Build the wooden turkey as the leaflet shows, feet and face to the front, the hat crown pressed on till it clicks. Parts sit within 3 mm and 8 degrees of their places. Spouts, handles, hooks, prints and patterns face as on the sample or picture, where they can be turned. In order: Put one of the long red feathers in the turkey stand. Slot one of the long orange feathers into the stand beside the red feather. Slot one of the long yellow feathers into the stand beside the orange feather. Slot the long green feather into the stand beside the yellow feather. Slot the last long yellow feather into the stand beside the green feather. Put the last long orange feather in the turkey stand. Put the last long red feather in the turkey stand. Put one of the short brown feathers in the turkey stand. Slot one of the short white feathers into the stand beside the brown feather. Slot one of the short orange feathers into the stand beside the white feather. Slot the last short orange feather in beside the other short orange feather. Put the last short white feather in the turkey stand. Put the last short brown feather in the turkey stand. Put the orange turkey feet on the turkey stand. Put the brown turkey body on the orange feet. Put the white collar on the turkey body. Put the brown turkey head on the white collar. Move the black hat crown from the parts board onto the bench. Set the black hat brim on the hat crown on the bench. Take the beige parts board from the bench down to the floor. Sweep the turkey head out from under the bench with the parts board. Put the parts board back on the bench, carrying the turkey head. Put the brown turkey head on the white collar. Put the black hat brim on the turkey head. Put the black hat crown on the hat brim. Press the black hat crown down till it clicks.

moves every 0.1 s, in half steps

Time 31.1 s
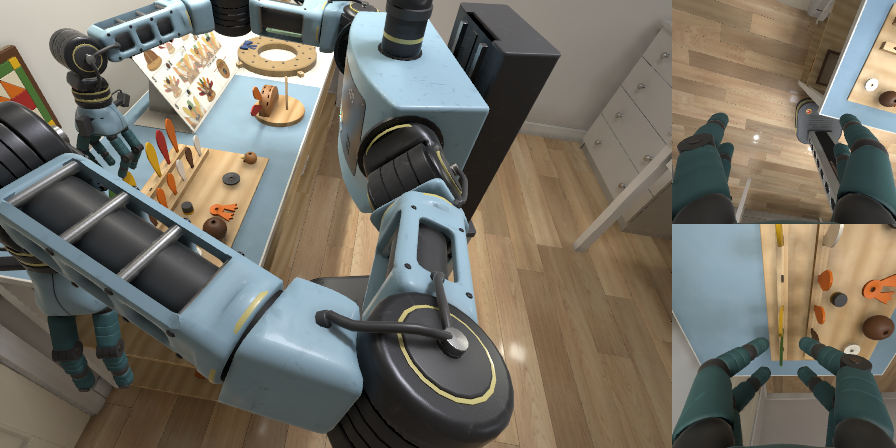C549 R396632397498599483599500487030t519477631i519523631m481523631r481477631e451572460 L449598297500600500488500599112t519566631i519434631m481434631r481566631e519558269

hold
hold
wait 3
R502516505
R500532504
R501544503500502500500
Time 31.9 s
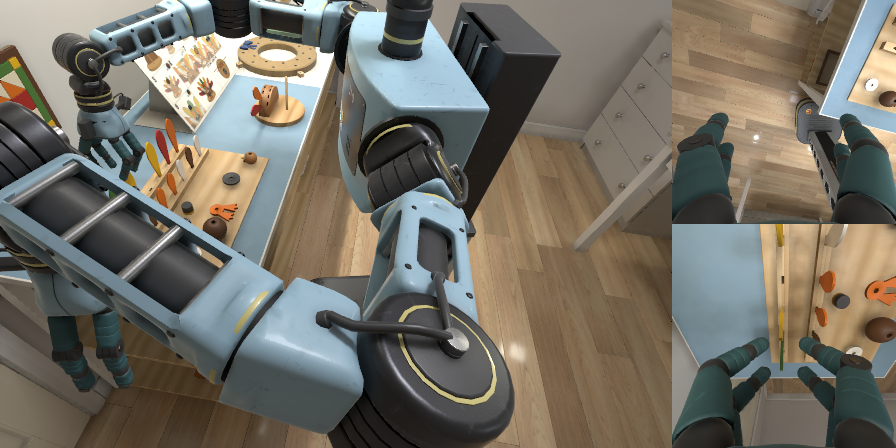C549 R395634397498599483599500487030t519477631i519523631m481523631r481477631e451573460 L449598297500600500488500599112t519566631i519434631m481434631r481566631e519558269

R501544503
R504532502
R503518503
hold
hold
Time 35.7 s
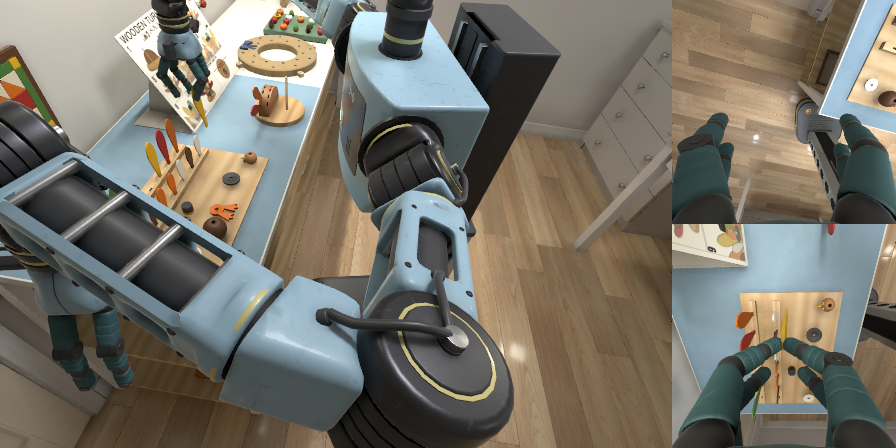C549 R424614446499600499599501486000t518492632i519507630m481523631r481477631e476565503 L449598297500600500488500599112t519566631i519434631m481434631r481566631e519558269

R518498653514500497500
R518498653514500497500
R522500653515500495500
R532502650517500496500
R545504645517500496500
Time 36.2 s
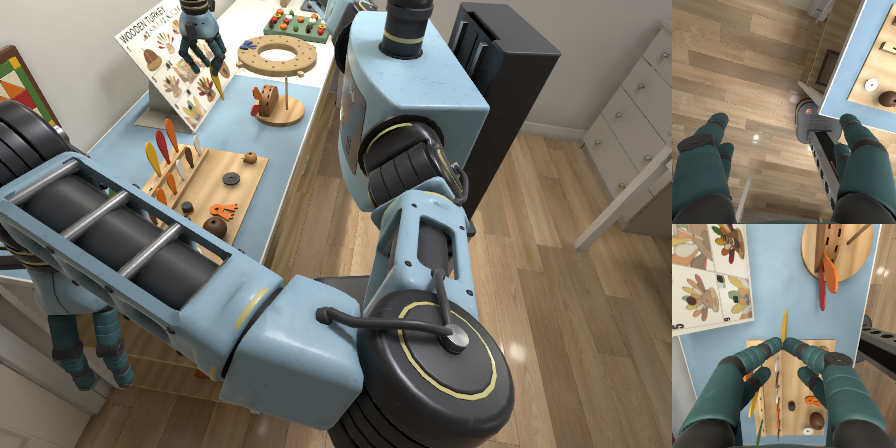C549 R428614479501600509599500487000t518492632i519507630m481523631r481477631e490569513 L449598297500600500488500599112t519566631i519434631m481434631r481566631e519558269

R568508627516500498500
R590514605516498498500
R610526579516500498500
R617536556514500497500
R596546541e595550507
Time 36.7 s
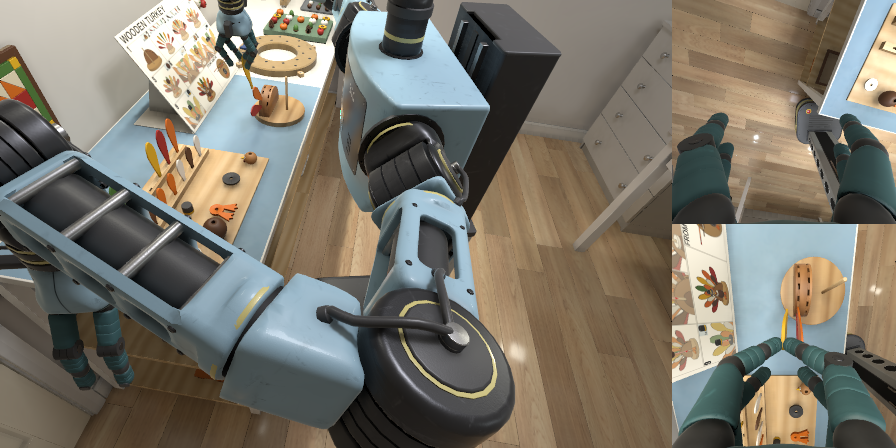C549 R446618497501598518599501487000t518492632i519507630m481523631r481477631e511578520 L449598297500600500488500599112t519566631i519434631m481434631r481566631e519558269

R566550530e565534501
R533538518503500497500e537522500
R516524509
hold
hold
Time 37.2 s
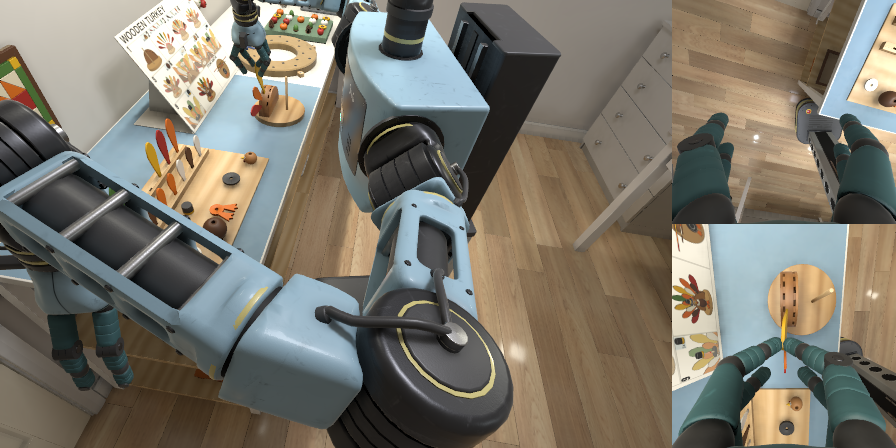C549 R452623500502598520599500487000t518492632i519507630m481523631r481477631e519583520 L449598297500600500488500599112t519566631i519434631m481434631r481566631e519558270

hold
hold
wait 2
R500502504500498504500
R500504506501498507500
hold
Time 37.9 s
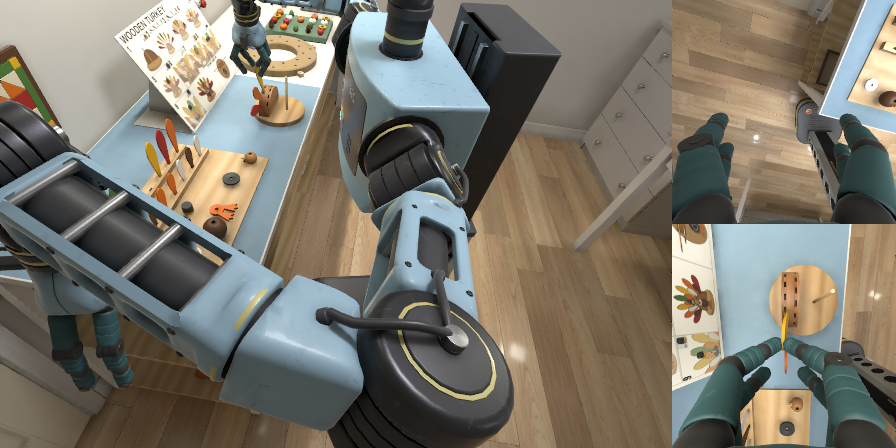C549 R452624500500598521599502488000t518492632i519506630m481523631r481477631e520583520 L449598297500600500488500599112t519566631i519434631m481434631r481566631e519558269

hold
Rt500503498i500500501
Rt500505497
R503504503t500506496
Rt500507496i500496498
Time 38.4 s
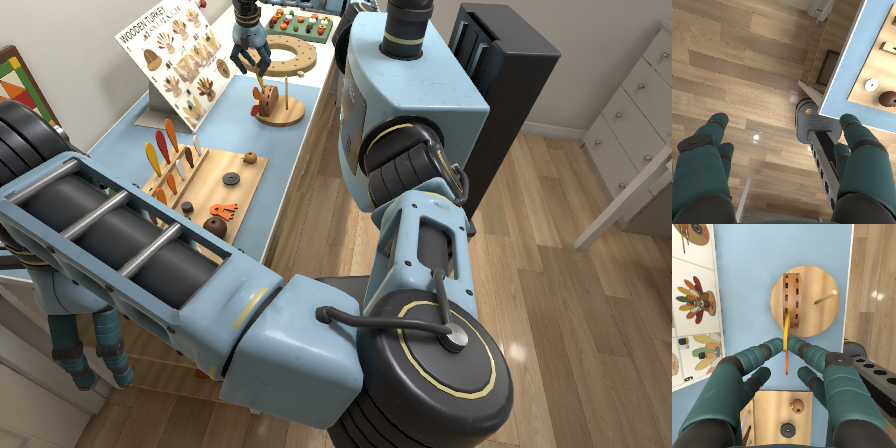C549 R451624501500598521599503488000t518493630i519510632m481523631r481477631e521583520 L449598297500600500488500599112t519566631i519434631m481434631r481566631e519558270

R502500501499498502500i500492496
R502498501503498503500t501505498i500490495
R501498498508496508500
R502502501
R502506501
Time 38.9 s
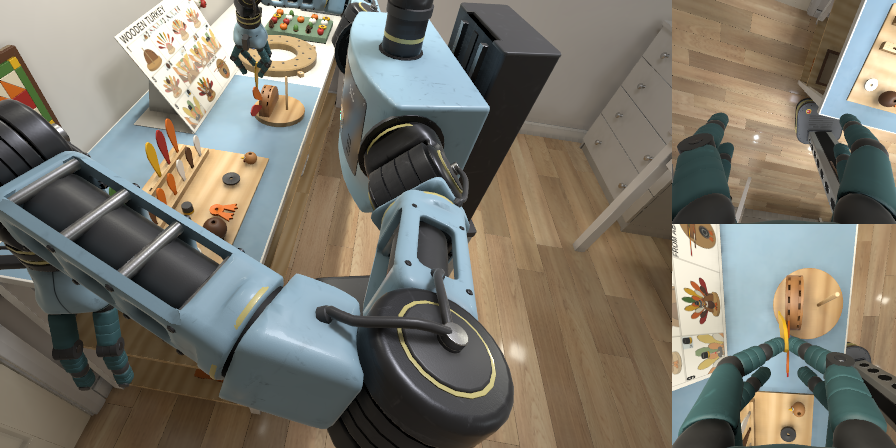C549 R451624501496597524599506490000t519495629i519510632m481523631r481477631e522583520 L449598297500600500488500599112t519566631i519434631m481434631r481566631e519558270

R503510503
R502512505
R502512505
R502512505
R502512505
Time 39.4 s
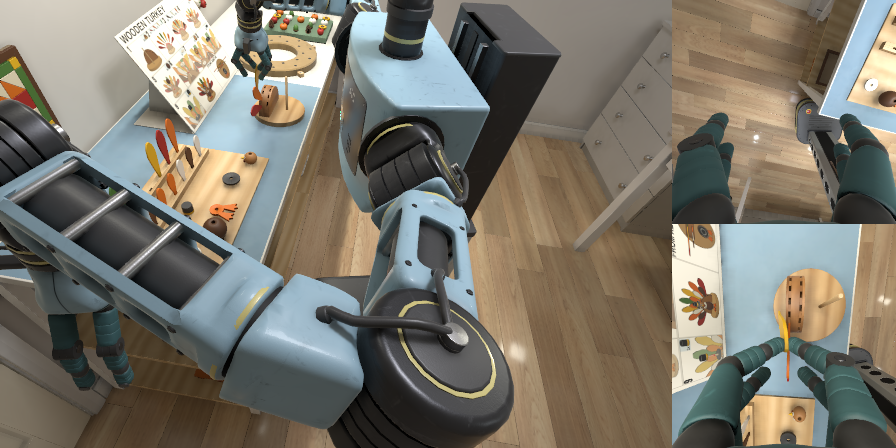C549 R451627502496597524599507490000t519495629i519510632m481523631r481477631e523584520 L449598297500600500488500599112t519566631i519434631m481434631r481566631e519558270

R502512505
R504510506
R502510505
R503510503
R503512503
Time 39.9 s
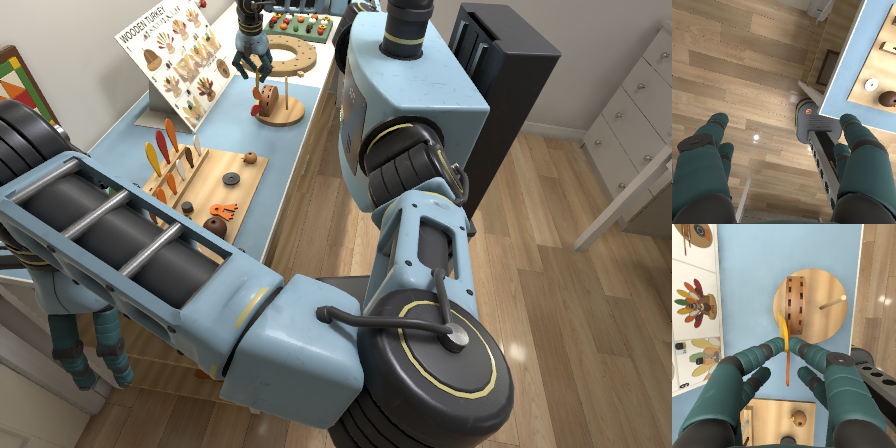C549 R452629503496597524599507490000t519495629i519510632m481523631r481477631e524584520 L449598297500600500488500599112t519566631i519434631m481434631r481566631e519558270

hold
hold
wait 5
R501498498
hold
hold
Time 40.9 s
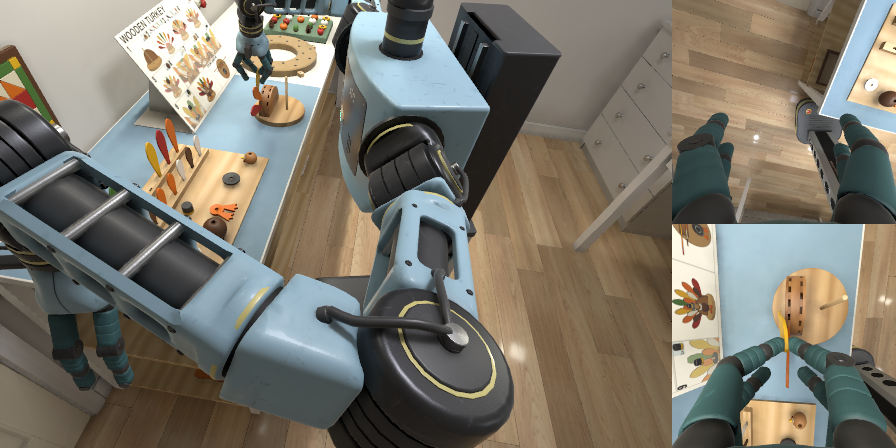C549 R452630503496597524599507490000t519495629i519510632m481523631r481477631e524584520 L449598297500600500488500599112t519566631i519434631m481434631r481566631e519558270

R503500499
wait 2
R502488494
R502476490
R499466487
R500464485501500498500
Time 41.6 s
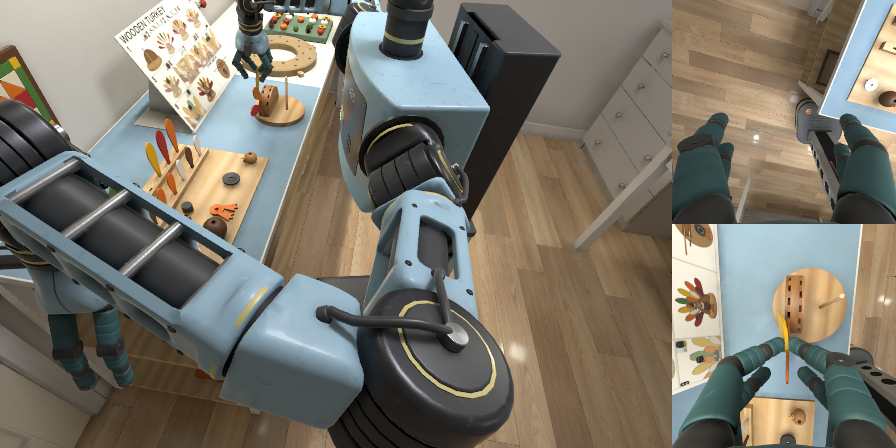C549 R452628502496597524599507490000t519495629i519510632m481523631r481477631e523584520 L449598297500600500488500599112t519566631i519434631m481434631r481566631e519558270

R499468487501502492500
R500476489501502483500
R499486493500504474500
R498494495500506470500
R499498497501504477500
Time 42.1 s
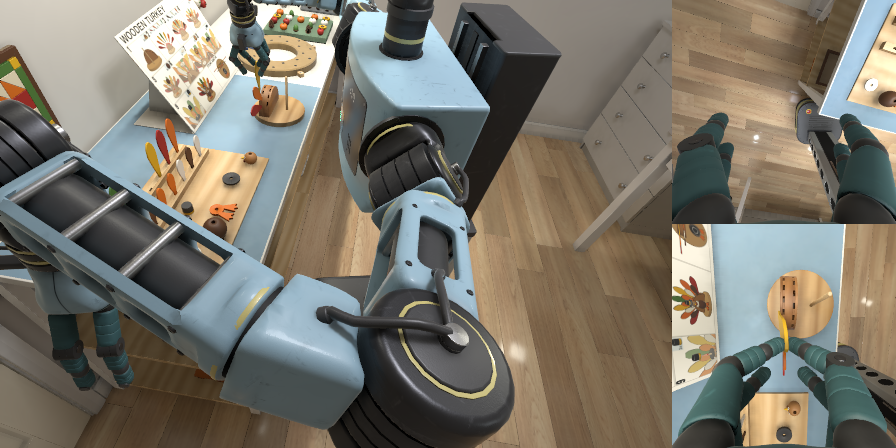C549 R451623500505597524599498489000t519495629i519510632m481523631r481477631e515580520 L449598297500600500488500599112t519566631i519434631m481434631r481566631e519558270

R501498498
R503498499
hold
hold
hold
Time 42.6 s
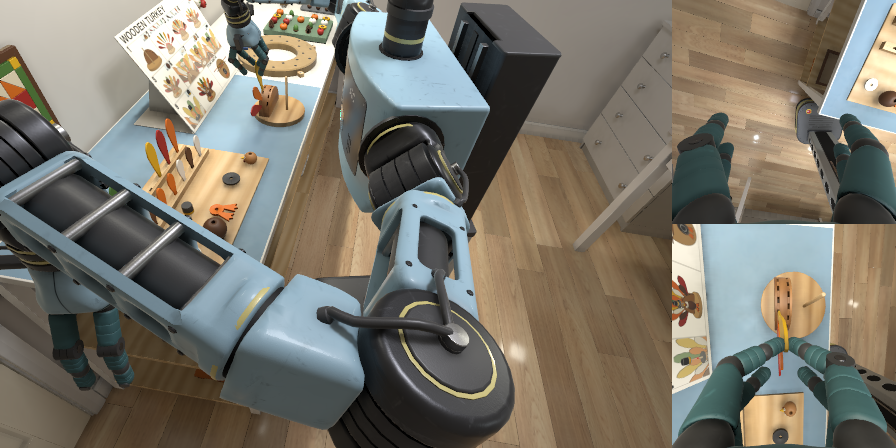C549 R451623499513596525599490487000t519495629i519510632m481523631r481477631e512579520 L449598297500600500488500599112t519566631i519434631m481434631r481566631e519558269

hold
R502502501
R501506503
R503510503
R502512505
R502512505
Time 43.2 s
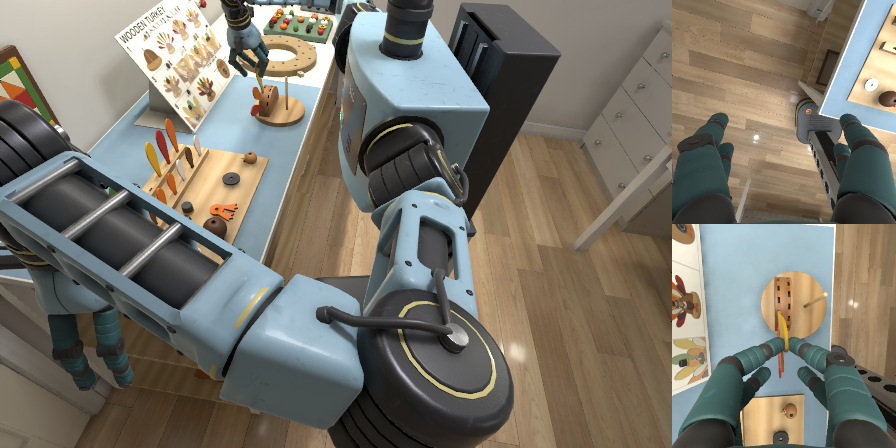C549 R451625500513596525599490487000t519495629i519510632m481523631r481477631e512579520 L449598297500600500488500599112t519566631i519434631m481434631r481566631e519558269

R502512505
R504512506
R504512506
R504514506
R502514505
